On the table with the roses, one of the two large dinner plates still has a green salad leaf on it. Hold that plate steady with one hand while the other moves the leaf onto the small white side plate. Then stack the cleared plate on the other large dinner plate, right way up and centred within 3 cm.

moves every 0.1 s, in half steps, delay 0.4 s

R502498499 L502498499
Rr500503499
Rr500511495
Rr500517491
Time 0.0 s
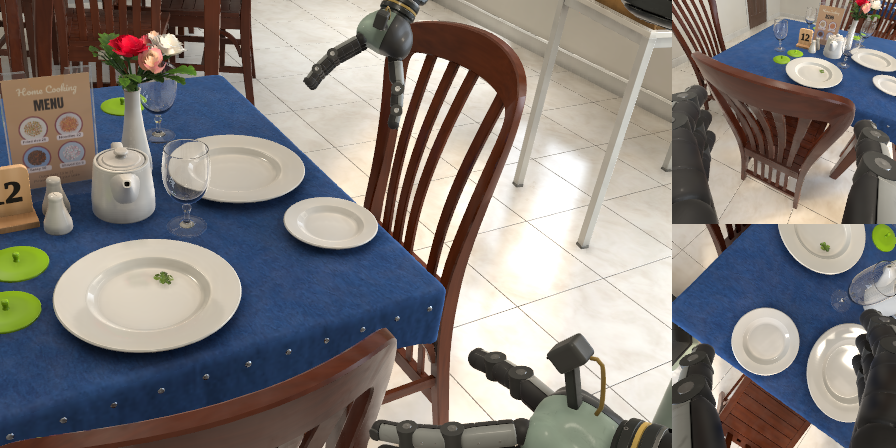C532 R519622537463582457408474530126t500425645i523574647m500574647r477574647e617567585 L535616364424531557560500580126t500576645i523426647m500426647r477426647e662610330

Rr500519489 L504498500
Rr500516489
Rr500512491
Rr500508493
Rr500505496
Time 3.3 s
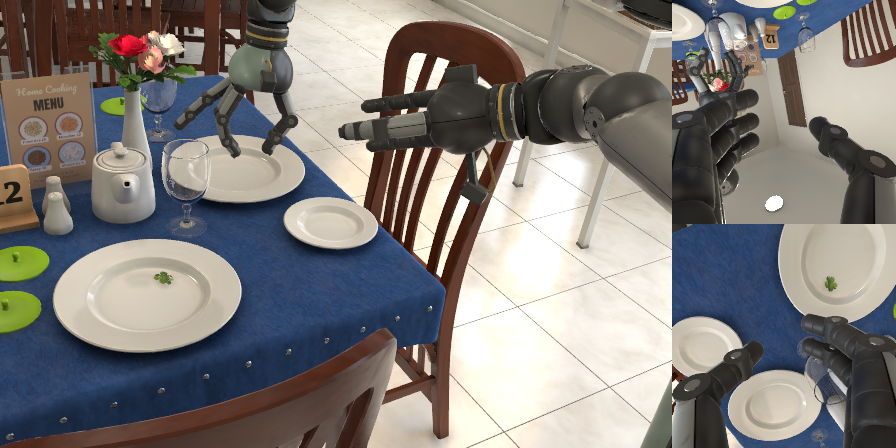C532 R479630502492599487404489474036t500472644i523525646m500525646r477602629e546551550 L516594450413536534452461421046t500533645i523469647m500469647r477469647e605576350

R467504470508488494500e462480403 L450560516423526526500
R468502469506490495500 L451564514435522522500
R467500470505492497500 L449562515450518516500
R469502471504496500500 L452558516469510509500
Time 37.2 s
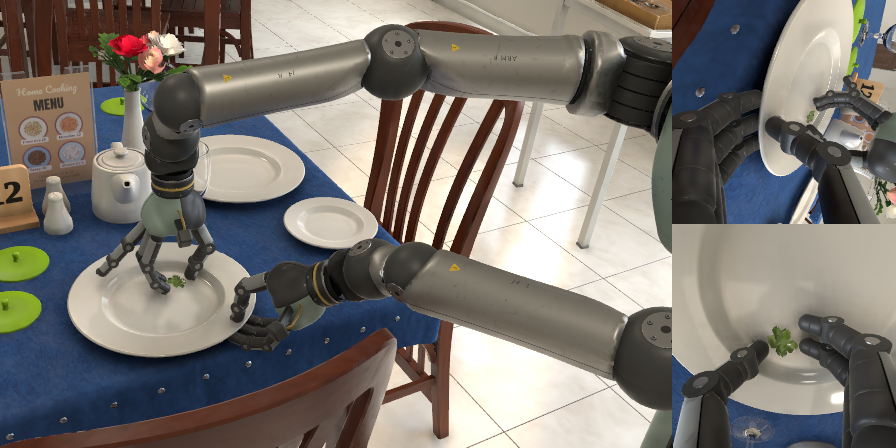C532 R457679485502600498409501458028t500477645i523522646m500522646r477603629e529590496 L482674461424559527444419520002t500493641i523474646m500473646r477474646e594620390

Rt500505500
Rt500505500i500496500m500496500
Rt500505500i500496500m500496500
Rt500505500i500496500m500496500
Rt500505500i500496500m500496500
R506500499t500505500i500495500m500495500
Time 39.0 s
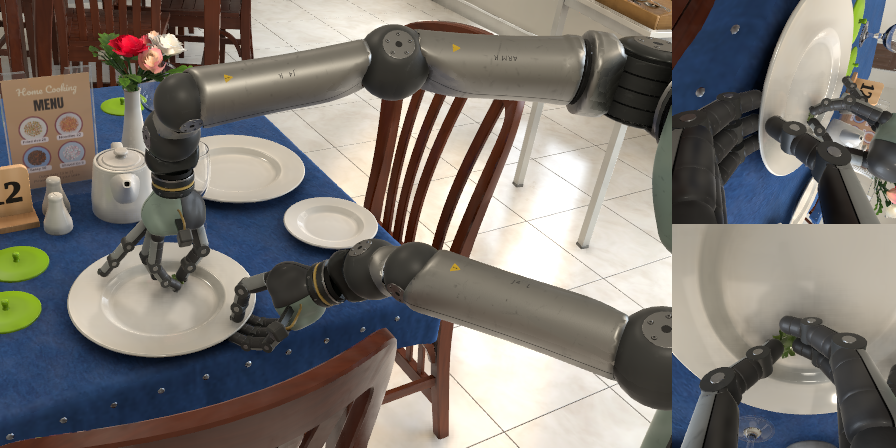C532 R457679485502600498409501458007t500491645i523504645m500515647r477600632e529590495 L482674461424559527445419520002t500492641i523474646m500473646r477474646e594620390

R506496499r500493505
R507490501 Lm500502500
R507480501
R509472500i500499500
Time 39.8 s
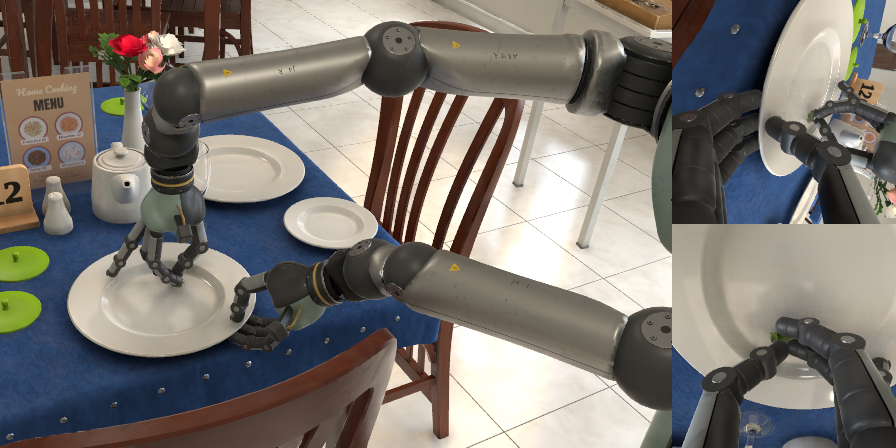C532 R457675485502600498409501458000t500496642i523502644m500510646r477588641e529588496 L481674461424559527444419520002t500492641i523474646m500473646r477474646e594620390

R507498501t500504498r500497502
Rt500503499m500495498r500499500
Rt500499501i500503502m500498500
Rt500498501i500504502m500499500r500502498
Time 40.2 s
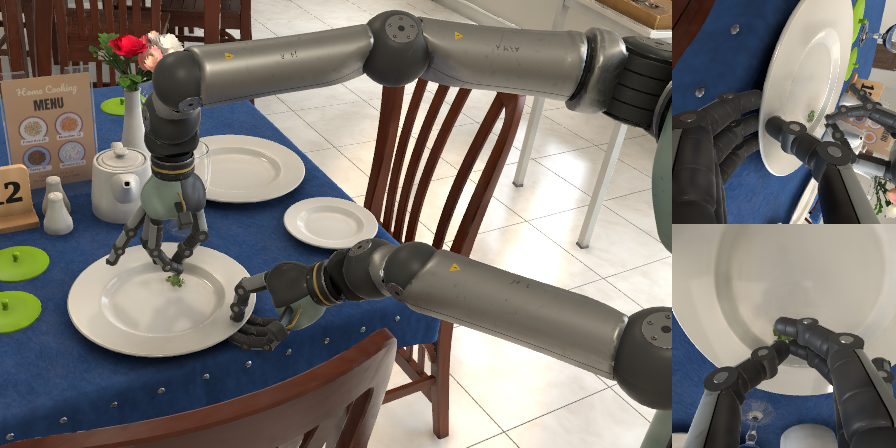C532 R457671485502600498409501458000t500496643i523501644m500510646r477585642e529585497 L481674461424559527444419520002t500493641i523474646m500473646r477474646e594620390

Rt500492501i500510502m500504500r500507495
Rt500482501i500518501m500512500r500513491
Rt500478501i500521501m500516500r500513491
Ri500517500r500511492
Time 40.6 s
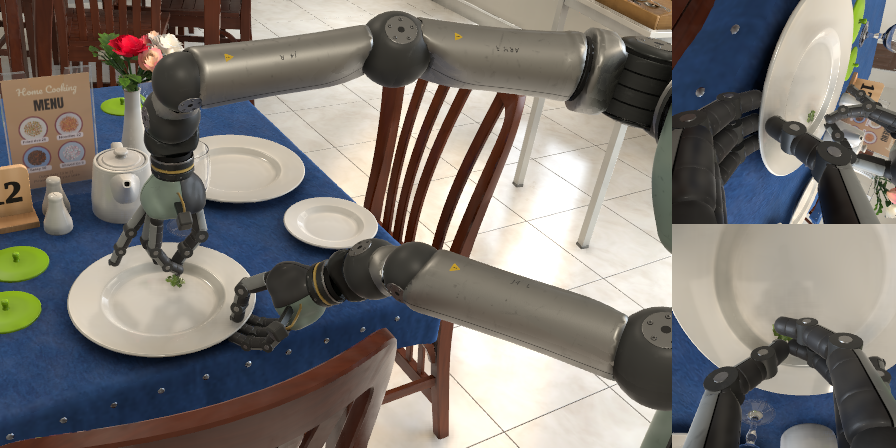C532 R457672485502600498409501458000t500495644i523503645m500511647r477585642e529585496 L482674461424559527444419520002t500493641i523474646m500473646r477474646e594620390

Rt500489500r500506495
Ri500504500r500503497
hold
Rr500503497
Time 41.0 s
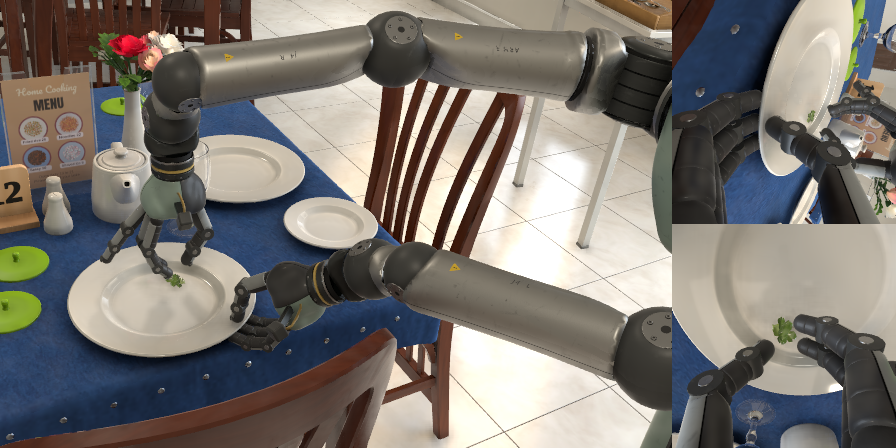C532 R457672485502600498409501458030t500477645i523523647m500524646r477599632e529585496 L482674461424559527444419520002t500492641i523474646m500473646r477474646e594620390

hold
Rr500504496
Rr500504496
hold
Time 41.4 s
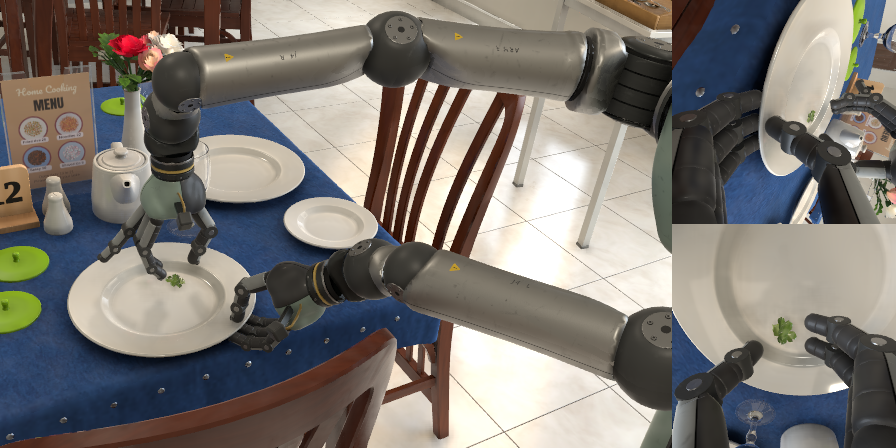C532 R457672485502600498409501458038t500471645i523527647m500527646r477600632e529585496 L482674461424559527444419520002t500492641i523474646m500473646r477474646e594620390

hold
hold
hold
R509496500
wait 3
Rt500502500i500497500m500498500r500503497
R507502501t500505500i500495500m500495500
R508506503i500495500
R507506501t500501500i500499500m500499500r500503497
R505506502t500505499i500496499m500497499r500501499
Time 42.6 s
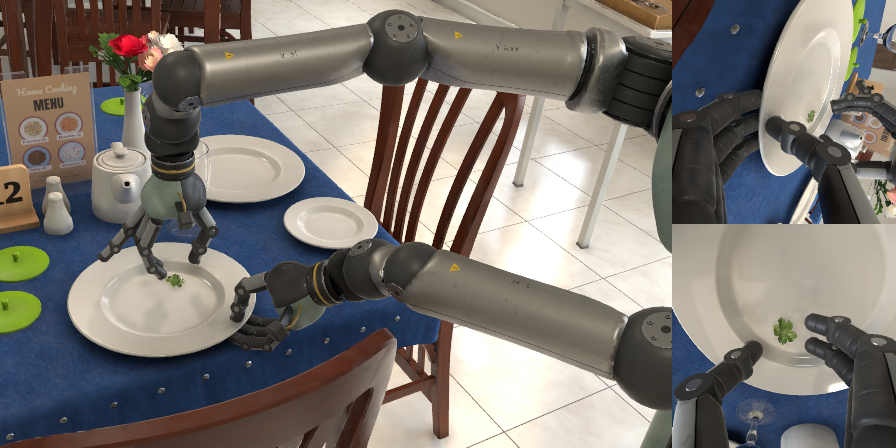C532 R457671485502600498409501458038t500471645i523526647m500527646r477600632e529585497 L482674461424559527444419520002t500493641i523474646m500473646r477474646e594620390

R505506502t500502500i500499500m500499500r500503497
R505506502i500498500m500498500
R507506501t500499500i500501500m500501500
R509508500t500499500m500500501
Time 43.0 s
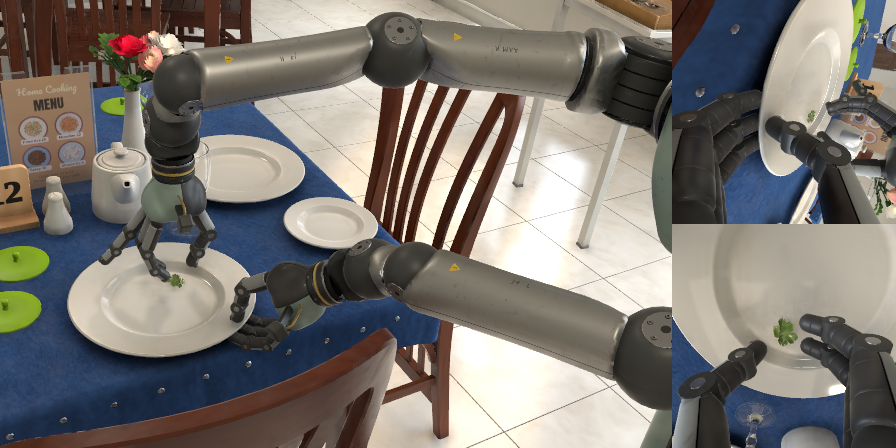C532 R457673485502600498409501458030t500475645i523522646m500523646r477599633e529586497 L482674461424559527444419520002t500492641i523474646m500473646r477474646e594620390

R509508500
R506506499
R506506499
R508506498
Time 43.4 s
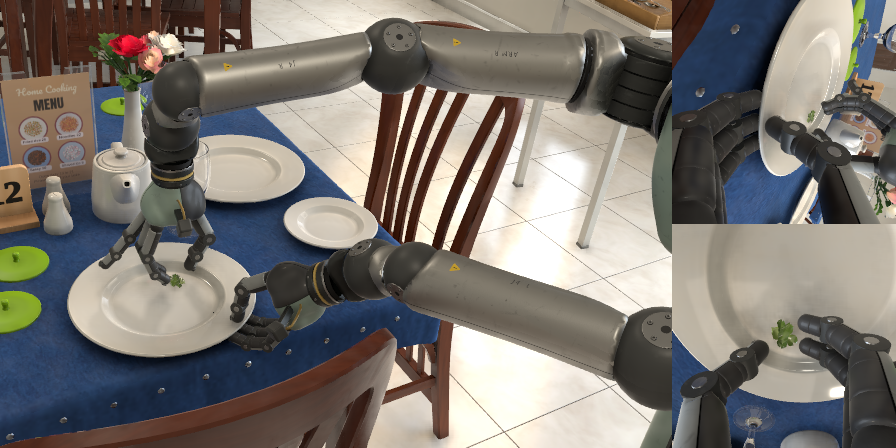C532 R457675486502600498409501458028t500477645i523521646m500522646r477598633e529588496 L482674461424559527444419520002t500492641i523474646m500473646r477474646e594620390

R507506501t500501500
R507506501
R507506501
R507506501
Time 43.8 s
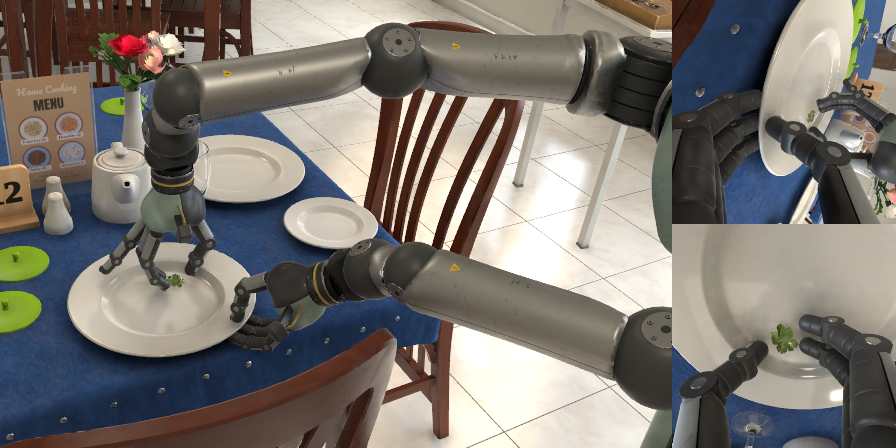C532 R457678485502600498409501458028t500476645i523522646m500522647r477598633e529589496 L481674461424559527444419520002t500492641i523474646m500473646r477474646e594620390

R509496500 Lm500503499
Rm500501500 Lr500503499
hold
hold
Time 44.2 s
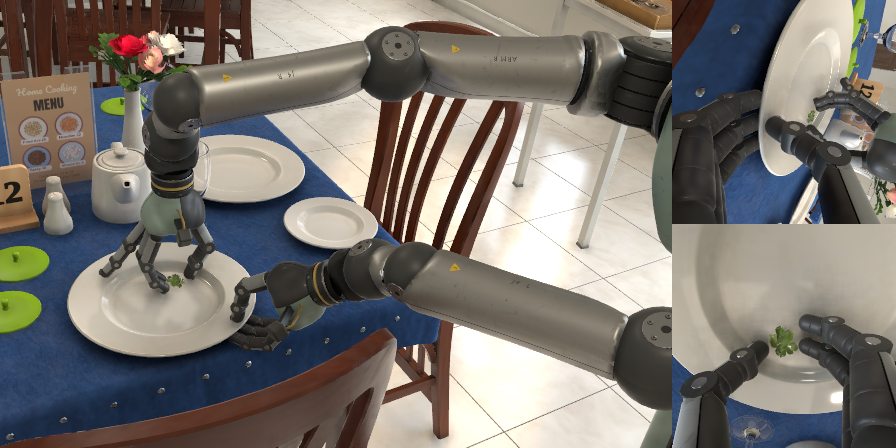C532 R456679485501600498409500458026t500477645i523522646m500521647r477598633e529590495 L482674461424559527445419520002t500492641i523474646m500473646r477474646e594620390

Lr500502499
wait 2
R507498501
R507500501t500502500i500498500m500497500
Rt500504500i500496500m500495500
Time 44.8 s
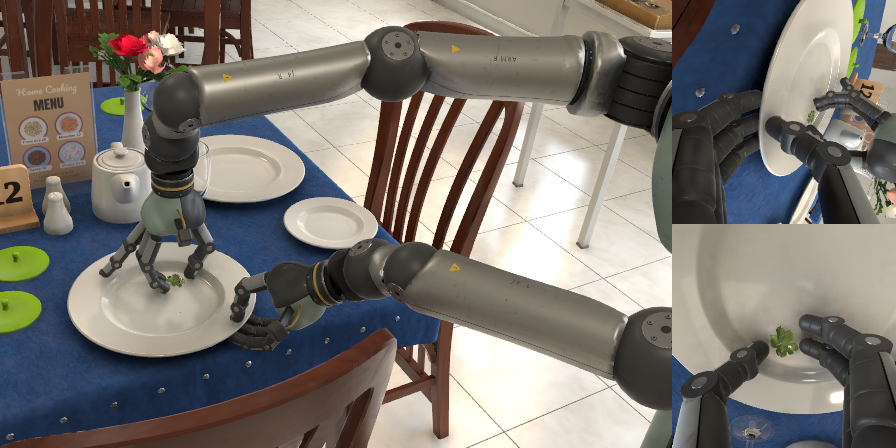C532 R457679485502600498409501458027t500477645i523522646m500522647r477598633e529590495 L481674461424559527444419521001t500492641i523474646m500474646r477474646e594620390

hold
Rt500504500i500496500m500495500
Rt500504500i500496500m500495500
Rt500504500i500496500m500495500
Rt500504500i500496500m500495500
Rt500504500i500496500m500495500
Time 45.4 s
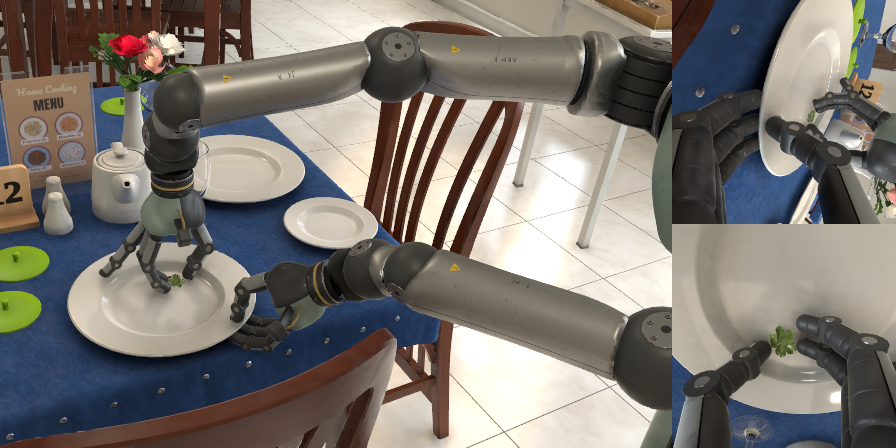C532 R456679485502600498409501458020t500480645i523519646m500518647r477598633e529590495 L481674461424559527444419520001t500492641i523474646m500474646r477474646e594620390

Rt500504500i500496500m500500501
Rt500504500i500496500m500501500
Rt500504500i500496500
Rt500504500i500496500
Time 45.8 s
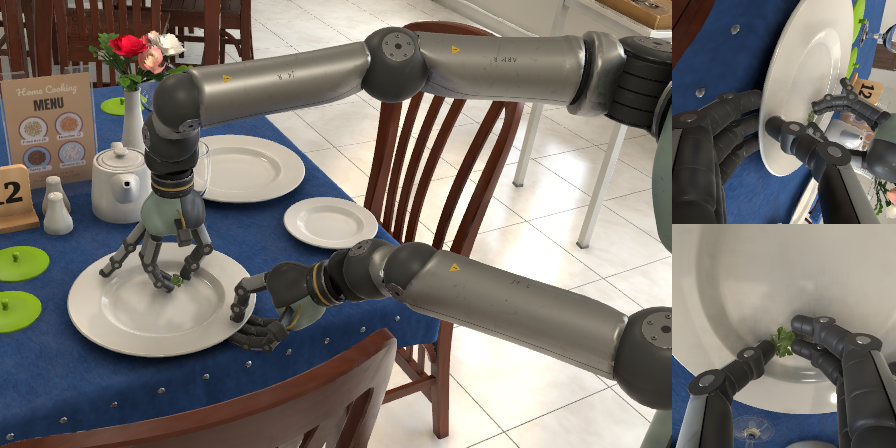C532 R456679485502600498409501458012t500484645i523514646m500513647r477598633e529590495 L482674461424559527445419520001t500492641i523474646m500474646r477474646e594620390

Rt500504500i500495500
Rt500499500i500495500
Rt500501499i500500499m500497499
Rt500504498i500499498m500495498r500502498
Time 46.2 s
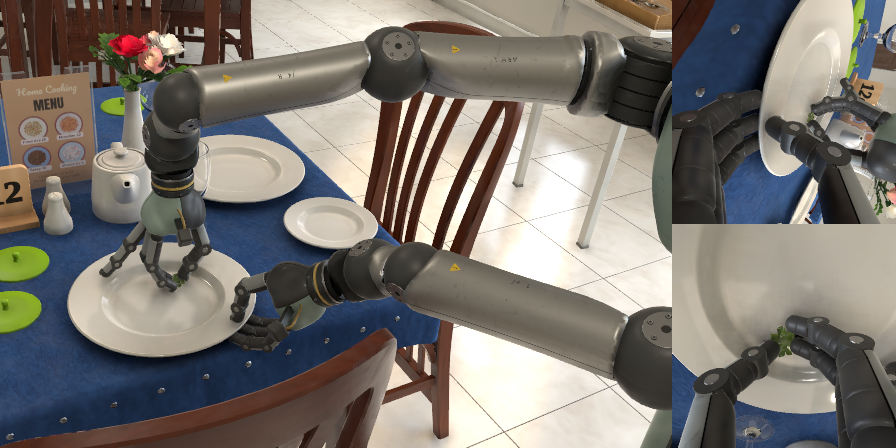C532 R457679486502600498409501458008t500488644i523510646m500514647r477598633e529590495 L482674461424559527445419520001t500492641i523474646m500474646r477474646e594620390

Rt500507497i500497498m500492497r500498501
Rr500496504
Rt500507497r500495504
Rr500496503
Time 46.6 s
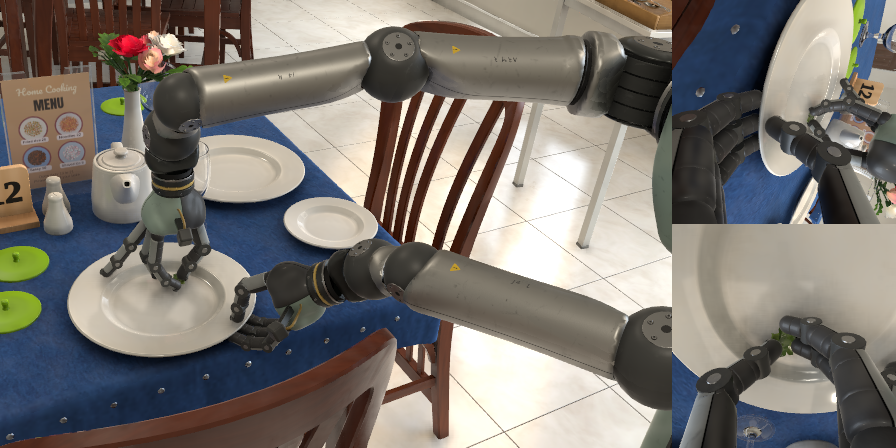C532 R457679486502600498409501458008t500489644i523506646m500514647r477598633e529590495 L482675461424559527445419521001t500492641i523474646m500474646r477474646e594620390

Rr500496503
hold
hold
R509498500
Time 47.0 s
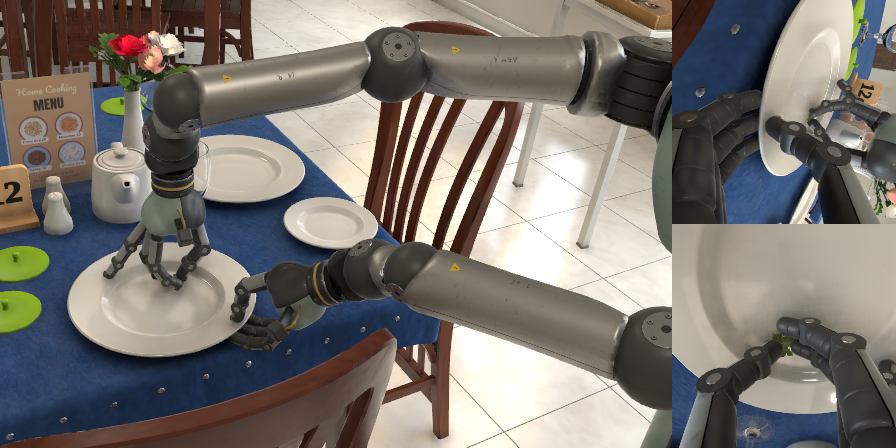C532 R457679486502600498409501458007t500490644i523503644m500514647r477592638e529590495 L482674461424559527445419520001t500492641i523474646m500474646r477474646e594620390

R509496500
R509494500
R507492501
R507488501
R509484500t500504499i500499500
R509478500
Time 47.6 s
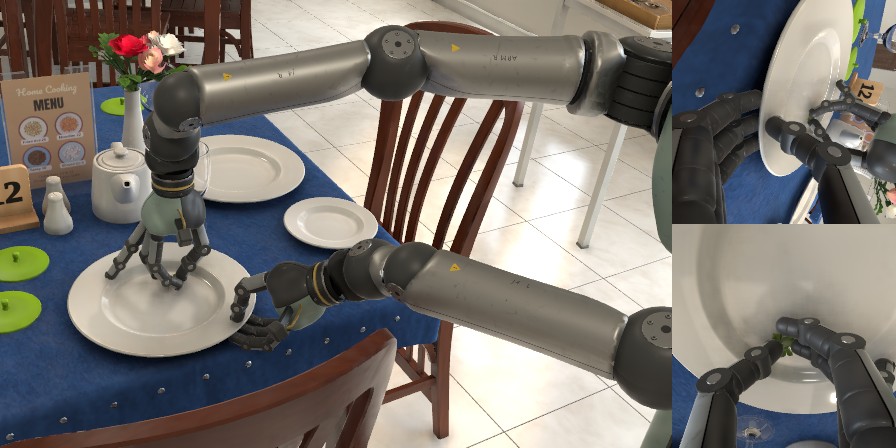C532 R457678485502600498409501458006t500490644i523503644m500514647r477591639e529590496 L482674461424559527444419521001t500492641i523474646m500474646r477474646e594620390

R507478501t500497503i500502503m500501502r500513489
Rt500499503m500499502
Rt500500502i500501502m500497501 Lr500502500
R506496499t500498501i500504500m500498500r500509492
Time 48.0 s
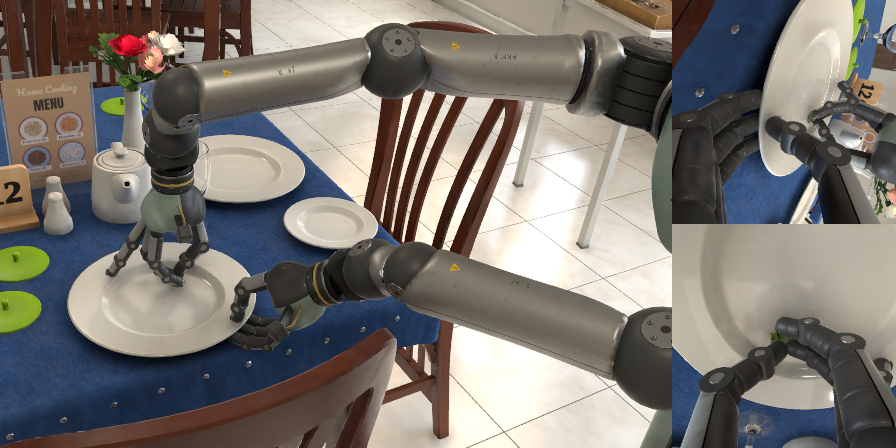C532 R457676486502600498409501458000t500495642i523502644m500509645r477589640e529588496 L481674461424559527444419520001t500492641i523474646m500474646r477474646e594620390

Rt500494500i500507500m500502500
Rt500491500i500510500m500506500r500504496
Rt500489500i500511500m500509500r500503497
Rt500488500i500512500m500511500r500503497
